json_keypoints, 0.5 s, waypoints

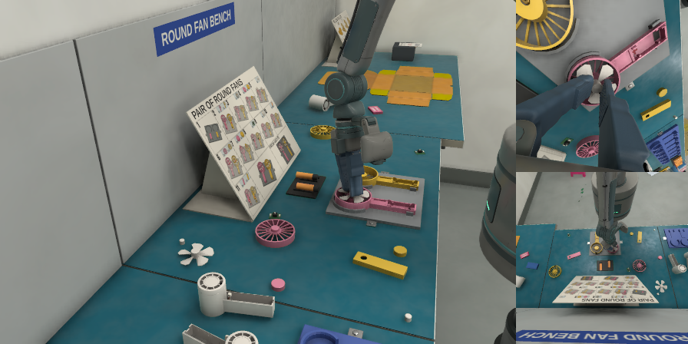R 458 44 46, -21 18 -96, -71 65 28, 16. Base. Camera 203 977 594, 43 -77 -46, -88 -48 -3
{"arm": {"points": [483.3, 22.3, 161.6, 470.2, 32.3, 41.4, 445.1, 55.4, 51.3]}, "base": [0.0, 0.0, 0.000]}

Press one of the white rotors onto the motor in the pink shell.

{"arm": {"points": [482.7, 22.9, 148.8, 467.3, 35.3, 29.6, 447.3, 53.7, 37.5]}, "base": [0.0, 0.2, 0.000]}
